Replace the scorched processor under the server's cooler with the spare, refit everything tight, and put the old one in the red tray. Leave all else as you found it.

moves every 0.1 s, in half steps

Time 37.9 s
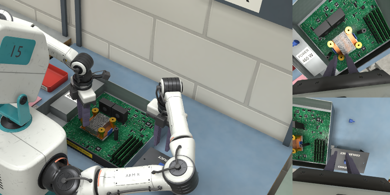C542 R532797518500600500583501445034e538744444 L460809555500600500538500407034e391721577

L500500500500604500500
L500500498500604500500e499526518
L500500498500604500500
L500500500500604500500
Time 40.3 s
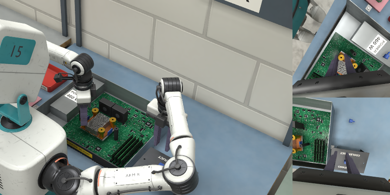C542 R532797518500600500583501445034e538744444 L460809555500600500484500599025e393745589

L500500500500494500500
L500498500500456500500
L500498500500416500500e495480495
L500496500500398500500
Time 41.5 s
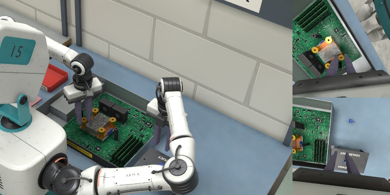C542 R532797518500600500583501445034e538744444 L460809555500600500419500441025e392733584

L500494498500396498500e496470484
L500494498500396500500
L500494498500394500500
L500494498500394498500e497468479
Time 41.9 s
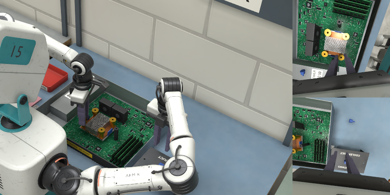C542 R532798518500600500583501445034e538744444 L460809555500600500487500401025e391727581

L500494498500396498500
L500494498500396500500
L500494498500396500500e501466473
L500494498500396500500
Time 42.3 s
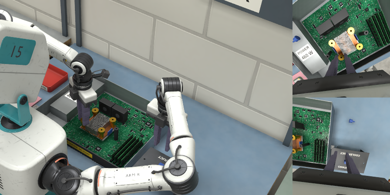C542 R532797518500600500583501445034e538744444 L460809555500600500562500422025e391720576

L500494500500396500500
L500494500500396500500
L500494500500396500500e504464462
L500494500500394500500
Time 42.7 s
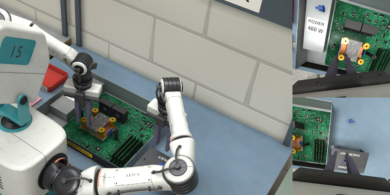C542 R532797518500600500583501445034e538744444 L460809555500600499600500491025e392713569

L500494500502394500500
L500494500502396500500
L500494500500404500500
L500494500500440500500
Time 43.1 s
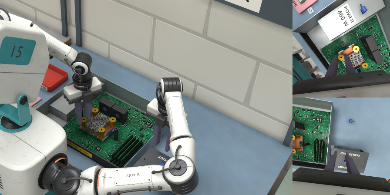C542 R532798518500600500583501445034e538744444 L460809555500600500580500560025e393707560

hold
hold
hold
L500498500500500500510
L500500500500508500500
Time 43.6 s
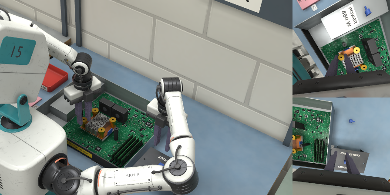C542 R532797518500600500583501445034e538744444 L460809555500600500578500562025e394706559

L500500500500544500500
L500500500502584500500
L500500500502602500500
L499502498500604502500
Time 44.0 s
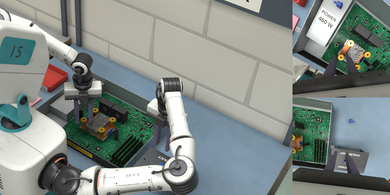C542 R532797518500600500583501445034e538744444 L460809555500600500600500504035e392710565

L498502500500604500500
L498500500500604500500e493528533
L500500500500604500500
L502500500500604500500
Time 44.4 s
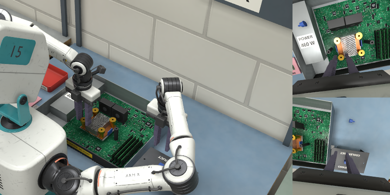C542 R532797518500600500583501445034e538744444 L460809555500600500572500431035e391717574

L500500500500604500500
L498500500500604500500e498528522
L500500500500604500500
L500500500500606500500
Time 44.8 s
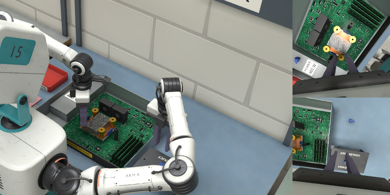C542 R532798518500600500583501445034e538744444 L460809555500600500500500400035e391724579

L500500500500604500500e502526517
L500500500500604502500
L500500500500604500500
L500502500500604500500
